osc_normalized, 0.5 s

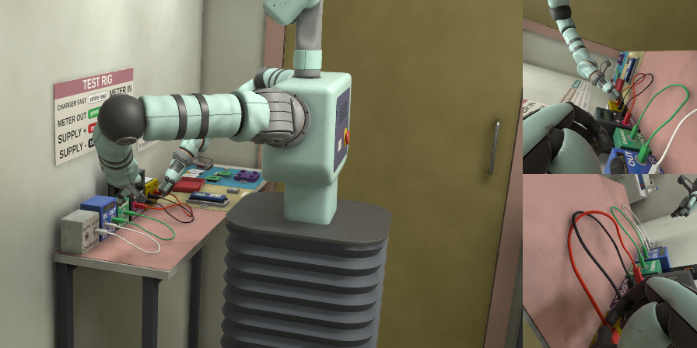R 470 -296 36, 42 0 -91, 1 100 0, 0, tips 16 30 90, 16 45 90, 6 37 58. L 428 77 133, 42 -30 -86, 8 95 -29, 8, tips 15 -25 91, 15 -54 92, 6 -36 62. Base. Camera -278 1605 651, 22 -94 -25, -97 -24 6

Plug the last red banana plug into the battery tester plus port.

[-0.066, 0.005, 0.008, 0.000, 0.000, 0.000, 0.83, -0.004, -0.054, 0.011, -0.008, 0.067, 0.014, -0.001, 0.000, 0.027, 0.011, -0.001, -0.004, 0.000, 0.000, 0.000, 0.81, 0.000, 0.000, 0.000, 0.000, 0.000, 0.000, 0.000, 0.000, 0.000, 0.002, 0.000, 0.001]
